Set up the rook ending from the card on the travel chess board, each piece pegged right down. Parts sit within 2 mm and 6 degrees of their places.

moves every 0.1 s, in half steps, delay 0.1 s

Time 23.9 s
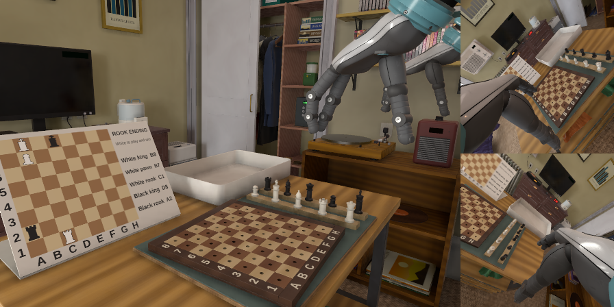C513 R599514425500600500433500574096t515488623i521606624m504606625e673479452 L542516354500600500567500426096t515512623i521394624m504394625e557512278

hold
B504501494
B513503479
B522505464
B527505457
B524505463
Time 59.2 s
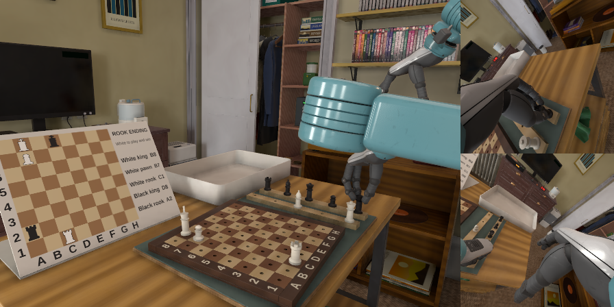C513 R604514448500600500447500585096t515488623i521606624m504606625e681480461 L580568433500600501538501408010t516466624i521441625m504442625e537512358

Lt500501500i500504500m500499500
L500492500i500505500
L500484500t500495499i499501499m500502499
L500478500t501490497i499502498m500504498
L500474500t501493498i500500499m500503499
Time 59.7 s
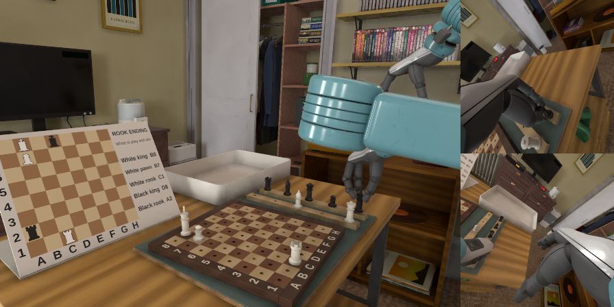C513 R604514448500600500447500585096t515488623i521606624m504606625e681480461 L580565433500600500538501408008t515467624i521444625m504443625e537511358

L500472500i500502499
L500476500t500495499i500504499m501503499e502482496
Lt500494499i499505499e502488498
L500496500
Lt500493498
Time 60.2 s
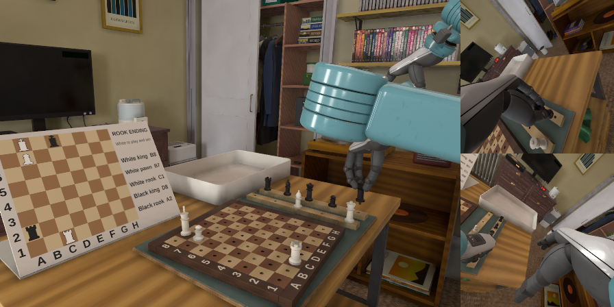C513 R604514448500600500447500585096t515488623i521606624m504606625e681479461 L580560433500600501538501408007t516466624i521443625m504443625e537508357

hold
L498498500t500492497i500505498m500504499
L484498497t500489496i500507497m500505498
L466500493500498500500
L443502487500496500500m500505498
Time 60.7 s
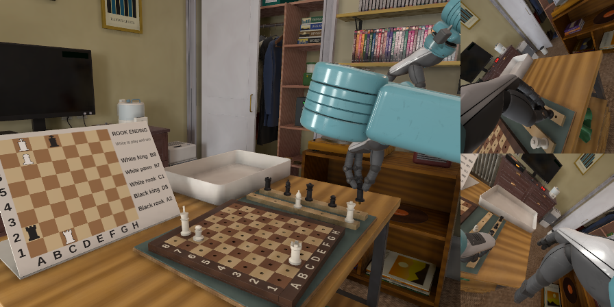C513 R604514448500600500447500585096t515488623i521606624m504606625e681479461 L577560432500600501538501408006t516465624i521444625m504444625e536508354

L423500482500494500500t500489497
L408500476500494500500e488510429
L400500476500494500500t500488497
L398498475500494500500
L398498475500494500500t501486495i499508497m500506497
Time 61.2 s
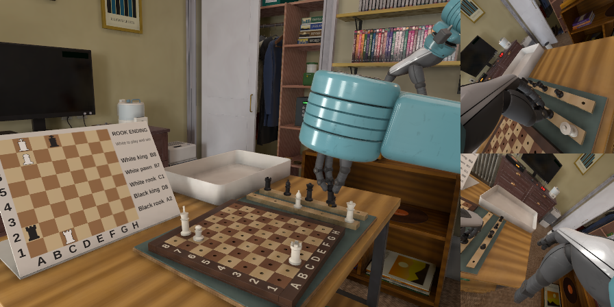C513 R604514448500600500447500585096t515488623i521606624m504606625e681480461 L555560427500600501543500410006t515465624i521444625m504444625e533512336

L398500473500492500500t501485495i499509497
L398500475500492502500t501484494m501507497
L398500475500494502500i500510496e503506462
L398500475500494500500e504500474
L398498475500494500500
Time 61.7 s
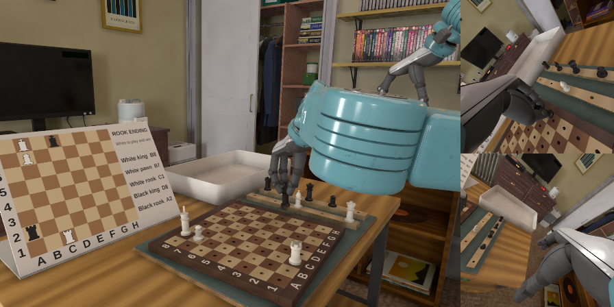C513 R604514448500600500447500585096t515488623i521606624m504606625e681479461 L527560420500600500548500412005t516464624i522444625m504444625e534515325

L398500475500494500500
L398500475500494502500
L398498475500494502500
L404502476
L415506479
